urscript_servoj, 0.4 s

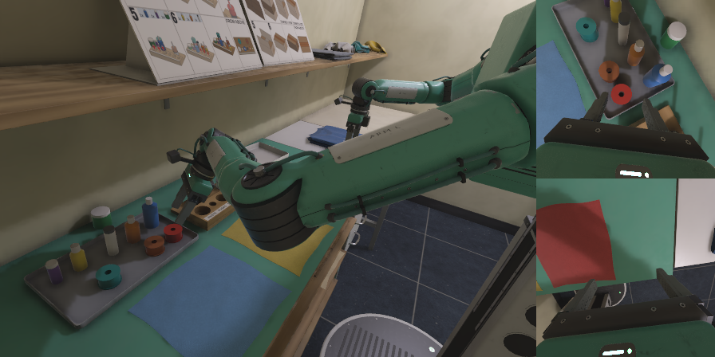R joints 30 67 -44 121 -113 90 -135, 446 -367 163, 0 0 -100, 0 -100 0, 110. L joints 57 32 -74 76 34 -85 -81, 714 292 82, 30 40 -87, 79 -61 0, 63. Torso joints 737. Base. Camera 237 743 546, 39 -79 -48, -86 -49 10
servoj([0.5190, 1.1710, -0.7607, 2.1079, -1.9704, 1.5770, -2.3635]) # right
rq_move(0) # right
servoj([0.9956, 0.5500, -1.2880, 1.3239, 0.5898, -1.4839, -1.4210]) # left
rq_move(109) # left
set_torso([0.737])
set_base([0.000, 0.000, 0.0000])

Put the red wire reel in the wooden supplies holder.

servoj([0.9849, 0.5334, -1.2778, 1.2422, 0.5857, -1.4745, -1.3874]) # left
set_base([0.000, 0.000, -0.0002])
